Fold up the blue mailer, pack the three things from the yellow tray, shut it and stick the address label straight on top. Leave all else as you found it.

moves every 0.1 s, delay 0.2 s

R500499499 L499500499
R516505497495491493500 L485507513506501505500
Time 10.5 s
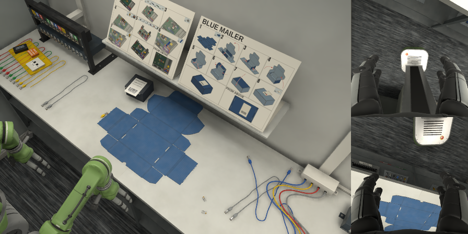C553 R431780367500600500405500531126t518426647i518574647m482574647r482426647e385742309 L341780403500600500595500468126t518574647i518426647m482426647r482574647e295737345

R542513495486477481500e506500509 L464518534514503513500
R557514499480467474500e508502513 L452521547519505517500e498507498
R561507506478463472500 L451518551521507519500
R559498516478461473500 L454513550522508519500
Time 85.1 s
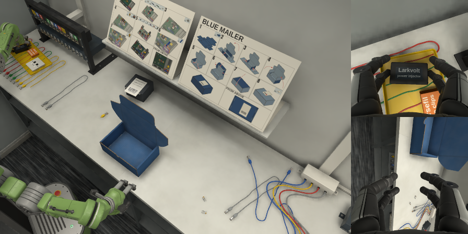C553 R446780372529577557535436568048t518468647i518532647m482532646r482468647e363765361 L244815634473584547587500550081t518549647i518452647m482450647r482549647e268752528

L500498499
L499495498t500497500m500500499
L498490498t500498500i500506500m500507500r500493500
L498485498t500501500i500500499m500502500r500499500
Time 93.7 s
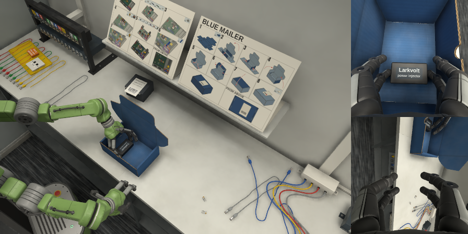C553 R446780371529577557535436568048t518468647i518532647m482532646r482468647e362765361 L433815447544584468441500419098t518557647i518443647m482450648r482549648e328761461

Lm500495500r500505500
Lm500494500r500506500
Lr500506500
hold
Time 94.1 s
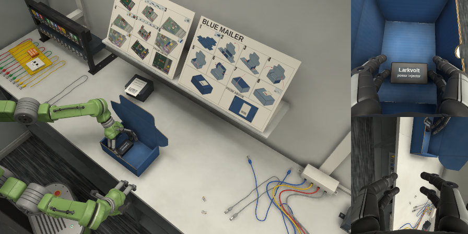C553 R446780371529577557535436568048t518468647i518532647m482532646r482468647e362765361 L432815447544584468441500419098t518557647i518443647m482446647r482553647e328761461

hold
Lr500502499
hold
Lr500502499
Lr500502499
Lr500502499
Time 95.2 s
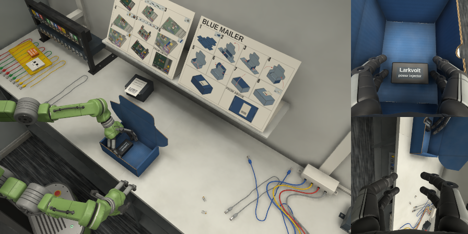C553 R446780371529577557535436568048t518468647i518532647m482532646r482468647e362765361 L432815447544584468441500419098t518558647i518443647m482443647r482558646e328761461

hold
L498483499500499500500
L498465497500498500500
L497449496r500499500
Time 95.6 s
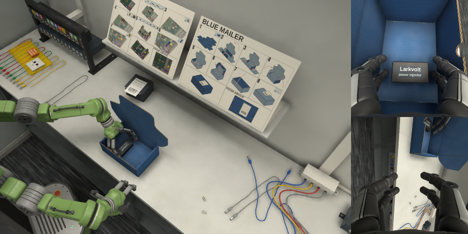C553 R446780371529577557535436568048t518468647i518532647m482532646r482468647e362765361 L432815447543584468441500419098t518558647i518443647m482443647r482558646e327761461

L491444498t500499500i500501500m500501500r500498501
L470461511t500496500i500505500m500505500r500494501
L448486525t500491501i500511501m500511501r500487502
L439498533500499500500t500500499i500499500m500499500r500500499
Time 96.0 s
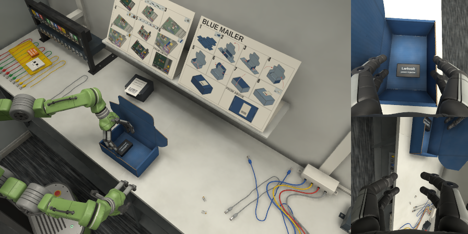C553 R446780371529577557535436568048t518468647i518532647m482532646r482468647e362765361 L431796446545584469442500418098t518557647i518443647m482443647r482558646e326755460

L441498535t500503499r500503499
L444499535500499501500t500505499i500494499m500494499
L447501536500498502500t500502500
L453501539500498501500
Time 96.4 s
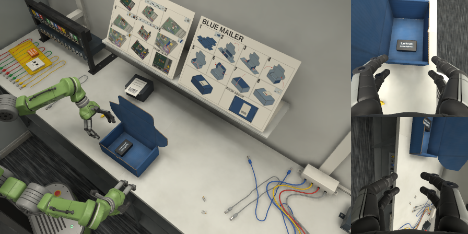C553 R445780372529577557535436568048t518468647i518532647m482532646r482468647e362765361 L405791460546583470444501417094t518556646i518445647m482445647r482554647e306758463

L459501544500497501500
L466501552500495501500
L472502558500494501500
L477501564500493501500
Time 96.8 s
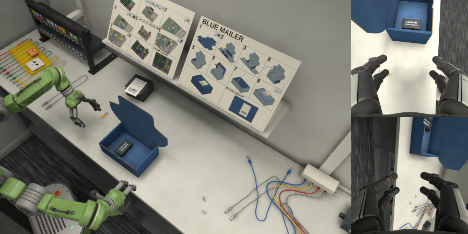C553 R446780371529577557535436568048t518468647i518532647m482532646r482468647e363765361 L386791478547584472448501415097t518557646i518444647m482444647r482556646e291763464

L481501567500492501500
L483501569500491501500
L484500569500489500500
L482500566501488500500
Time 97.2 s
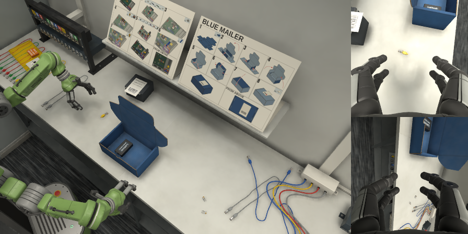C553 R446780371529577557535436568048t518468647i518532647m482532646r482468647e363765361 L378791506549584476457499410097t518557646i518444647m482444647r482556646e291762470

L479500562501488500500
L473500556501488500500
L467500550501488500500
L462502543501487500500
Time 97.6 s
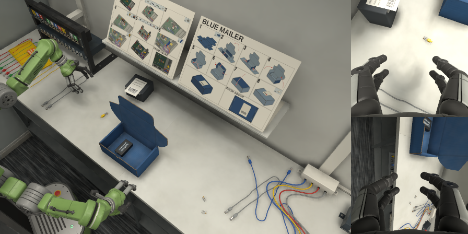C553 R446780372529577557535436568048t518468647i518532647m482532646r482468647e363765361 L370791533552584484472499404097t518557646i518444647m482444647r482556646e294759482

L458504538501485500500
L456507536501484501500
L456509536501482501500
L455511535500481500500
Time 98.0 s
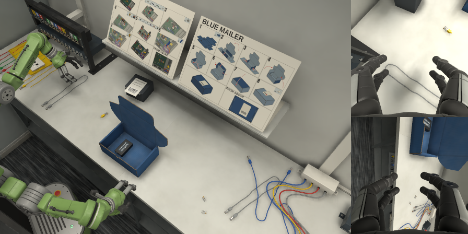C553 R446780372529577557535436568048t518468647i518532647m482532646r482468647e363765361 L354793552555584495492500400097t518557646i518444647m482444647r482556646e289759487

L454512534500481500500
L453512534501482500500
L453512534501482500500
L451512532501483501500
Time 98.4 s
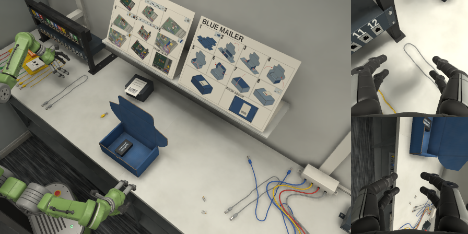C553 R446780372529577557535436568048t518468647i518532647m482532646r482468647e363765361 L337797566554584508516499401097t518557646i518444647m482444647r482556646e283761489

L449511532501484501500
L448511530500484500500
L446511529500484500500
L445511529501484501500
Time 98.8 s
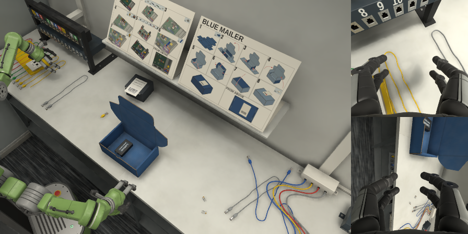C553 R446780372529577557535436568048t518468647i518532647m482532646r482468647e363765361 L313803583549584523543500410097t518557646i518444647m482444647r482556646e278762492

L444511528501484501500
L442512527501485501500
L445511524501486501500
L465507515501491500500
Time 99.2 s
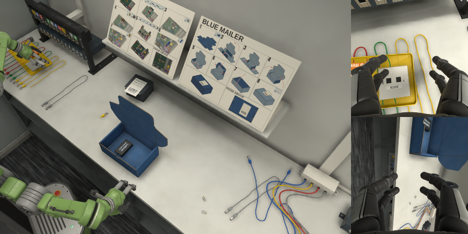C553 R446780372529577557535436568048t518468647i518532647m482532646r482468647e363765361 L290808596543584534563499422097t518557646i518444647m482444647r482556646e271763498

L488502505501496500500
Le500524503
Le500524503
hold
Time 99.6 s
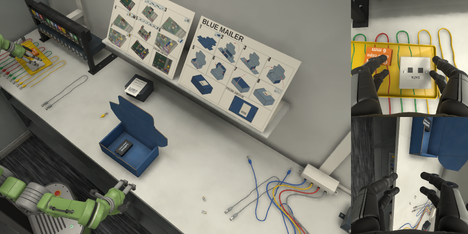C553 R445780372529577557535436568048t518468647i518532647m482532646r482468647e363765361 L277810602539584539571500429097t518557646i518444647m482444647r482556646e267762502

Le499523504
hold
L500500499
hold
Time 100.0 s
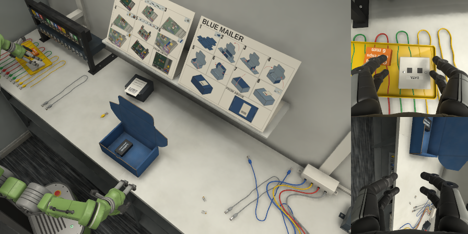C553 R446780372529577557535436568048t518468647i518532647m482532646r482468647e363765361 L278810601538584539571500429097t518557646i518444647m482444647r482556646e267763501

hold
hold
L504505495
L507510492
L506509494500501500500
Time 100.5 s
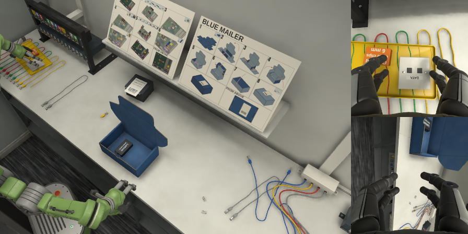C553 R446780372529577557535436568048t518468647i518532647m482532646r482468647e363765361 L278810601538584539571500429097t518557646i518444647m482444647r482556646e267763501

L501504498
L495502503
L491500507
L491499508
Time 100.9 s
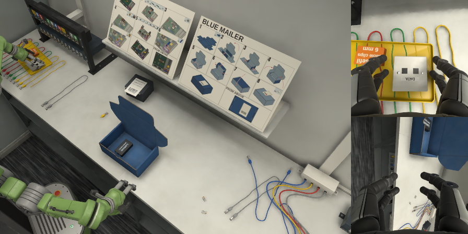C553 R446780372529577557535436568048t518468647i518532647m482532646r482468647e363765361 L280814599539584539570500429097t518557646i518444647m482444647r482556646e268765499

L494500505
L499501499
L503502495t500495500i500503500m500503500r500497500
L504504495t500493500i500508500m500508500r500491500
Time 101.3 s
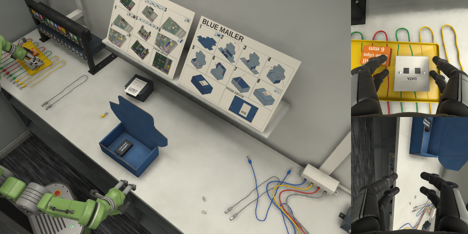C553 R446780372529577557535436568048t518468647i518532647m482532646r482468647e363765361 L277814602539584538570500429097t518557646i518444647m482444647r482556646e266764502

L502506497i500511500m500511500r500489500
L500505499t500495500i500505500m500505500r500494500
Lt500494500i500505500m500505500r500494500
Lt500503500r500495501
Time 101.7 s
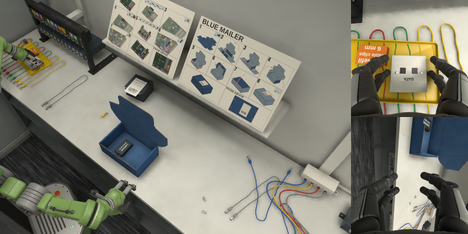C553 R446780372529577557535436568048t518468647i518532647m482532646r482468647e363765361 L278816601539584539570500429085t518551646i518450647m482449647r482552646e267765501

Lt500500501i500509500m500510500r500489501
L499504499t500496500i500514499m500516499r500483500
Lt500491500i500516498m500519499r500479499
L499500499t500490499i500516498m500522498r500475498
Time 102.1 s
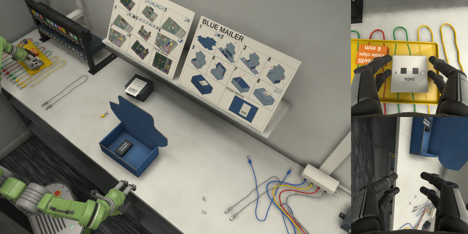C553 R446780372529577557535436568048t518468647i518532647m482532646r482468647e363765361 L278816601539584539570500429079t518550647i518455647m482451646r482551646e267765501

L499496499t500492499
L499488500t500503500i500486502m500503501r500495501
L499481500i500482502r500494501
L499485499m500504501
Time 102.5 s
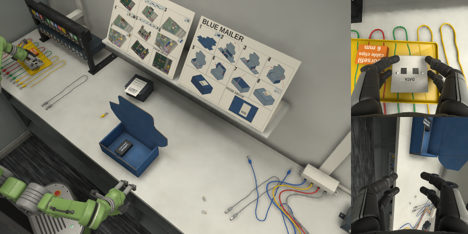C553 R446780372529577557535436568048t518468647i518532647m482532646r482468647e363765361 L278816601539584538570500429053t518540646i518471645m482453646r482549646e267764501

Lm500506500r500492500
Lt500501500m500507500r500492500
Lm500508500r500491500
L504499497500501500500m500509500r500491500
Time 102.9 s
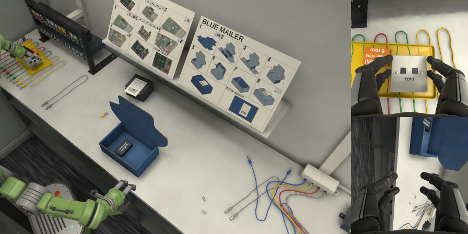C553 R446780372529577557535436568048t518468647i518532647m482532646r482468647e363765361 L278810601539584538570500429072t518544647i518456647m482450647r482549647e267763501

L524494484500506500500m500510500r500490500
L546489470500511500500m500511500
L556488462500514500500m500512499r500489499
L558488461500516500500r500488499
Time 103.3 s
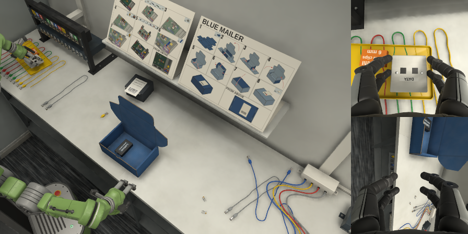C553 R445780372529577557535436569048t518468647i518532647m482532646r482468647e363765361 L282810598540584537568500426073t518545647i518455647m482451647r482548647e269763499

L557488462499516500500m500513499
L555489463499516499500m500514499r500487499
L554490463499516499500r500486499
L554489463499516499500m500515499
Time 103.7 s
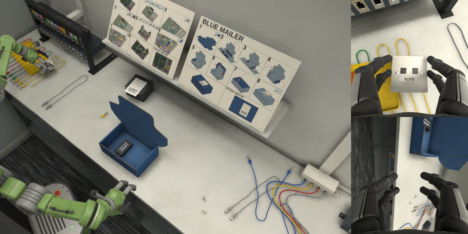C553 R446780372529577557535436568048t518468647i518532647m482532646r482468647e363765361 L304805584546584529553501415073t518545647i518455647m482451646r482548646e276763488

L553488462499517499500m500515500r500485500
L552488461499518499500m500516500r500484500
L551488461500519500500m500517499r500483499
L549488461500519500500
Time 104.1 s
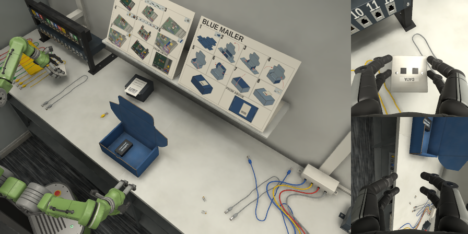C553 R446780372529577557535436568048t518468647i518532647m482532646r482468647e363765361 L330800566552584516529501404073t518545647i518455647m482452646r482549646e281762482

L547489459499519499500m500518499r500482499
L546491458499518499500m500519499
L545493459499517499500r500481499
L543494457499516499500m500520499r500480499
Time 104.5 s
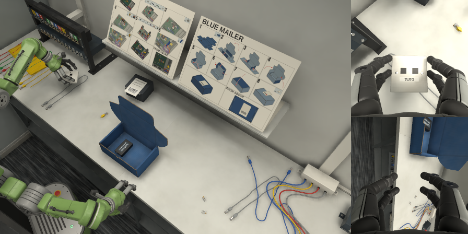C553 R446780372529577557535436568048t518468647i518532647m482532646r482468647e363765361 L352795548554584502502501400073t518545647i518455647m482452646r482548646e286760479

L538497454499515500500
L532499449500514500500m500521499r500479499
L525499441500514499500m500522499r500478498
L520499434499513499500
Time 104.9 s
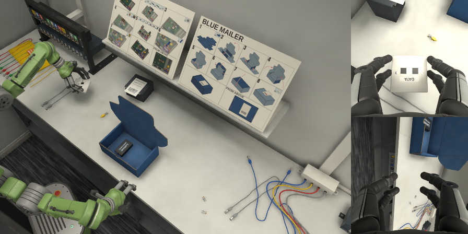C553 R446780372529577557535436568048t518468647i518532647m482532646r482468647e363765361 L371793529552584488478500402073t518545647i518455647m482452646r482548646e291759477

L516499431499513500500m500523498r500477498
L515499430499512500500
L516500432499511499500m500524498r500476498
L519500436499510499500
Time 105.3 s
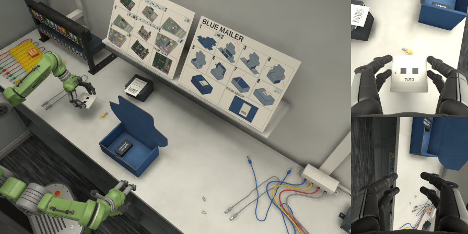C553 R446780371529577557535436568048t518468647i518532647m482532646r482468647e363765361 L380793505550584480462500407073t518545647i518455647m482452647r482548646e291762469

L525500444499508500500m500525498r500475498
L533499452499505500500m500526497r500474497
L543499459499503499500
L551500462499502499500m500527497r500473497
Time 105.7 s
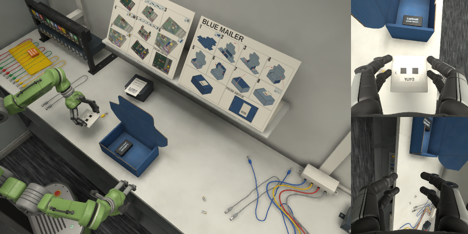C553 R446780371529577557535436568048t518468647i518532647m482532646r482468647e363765361 L389793473546584472447500415073t518545647i518455647m482452647r482548646e292763464

L558499462
L562499460500501499500m500528497r500472497
L562499461m500528496
L561498463m500529496r500471496
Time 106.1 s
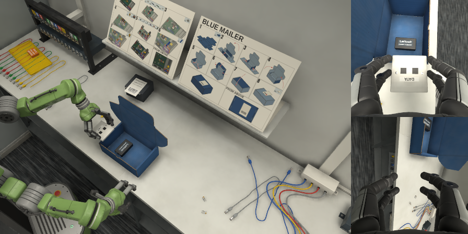C553 R446780372529577557535436568048t518468647i518532647m482532646r482468647e363765361 L411794456544584470444499417073t518545647i518455647m482452647r482548646e309760463

L555498467
L547498472500500498500m500530496r500470496
L534499481
L522501490m500531495r500469496
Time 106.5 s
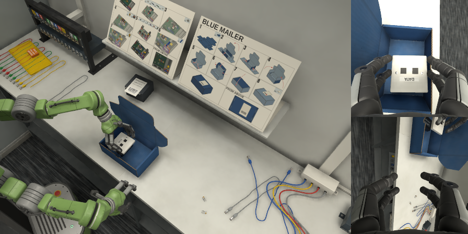C553 R446780371529577557535436568048t518468647i518532647m482532646r482468647e362765361 L437794439544585469443499418073t518545647i518455647m482452647r482548646e332751458

L511511498r500468496
L504522503m500532495
L500533504r500467495
L500537503
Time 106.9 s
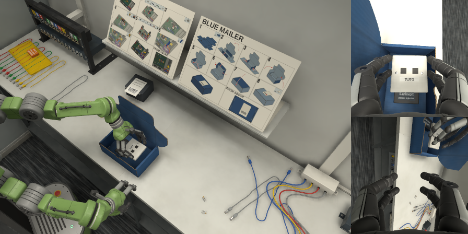C553 R446780371529577557535436568048t518468647i518532647m482532646r482468647e362765361 L448796433544584469443500418073t518545647i518455647m482452646r482548646e343746455

L499535502m500533495r500466495
L499528501
L498517500m500534494r500465494
L498507500t500504500i500496500m500531496r500468496
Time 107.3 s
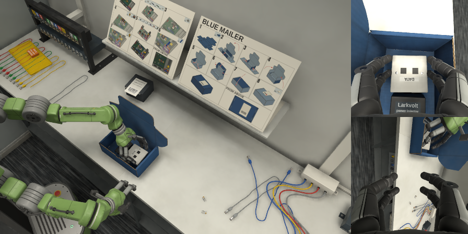C553 R446780371529577557535436568048t518468647i518532647m482532646r482468647e362765361 L449812434545584469443500418073t518545647i518455647m482452646r482548646e343751455

Lt500510500i500490500m500525498r500474498
L498503501t500511500i500489500m500522499r500477500
Lm500521500r500478500
Lt500503500m500519500r500480501
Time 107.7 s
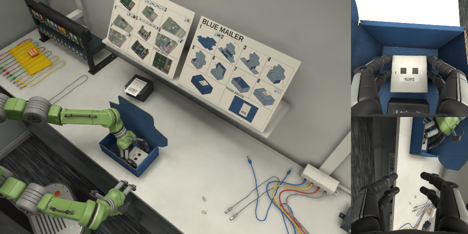C553 R446780371529577557535436568048t518468647i518532647m482532646r482468647e362765361 L449816434545584469443500418080t518548647i518452647m482452646r482548646e344753455

Lm500518500r500481500
Lm500516500r500482500
Lm500515500r500484500
L497503500500500500500m500513500r500485500
Lm500512501r500487501
Lm500511501r500488501e500516499
